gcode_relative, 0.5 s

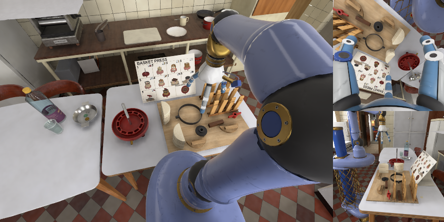R 352 -101 412, 0 -1 -100, -4 100 0, 142, tips 0 -82 147, 71 41 147, -71 41 147. Base. Head -13 54. Camera 10 134 833, 57 -13 -81, -22 -97 0

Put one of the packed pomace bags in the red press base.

G91 G1 X110.5 Y45.7 Z-75.2 A1.6 B-1.1 C20.8 S142.1
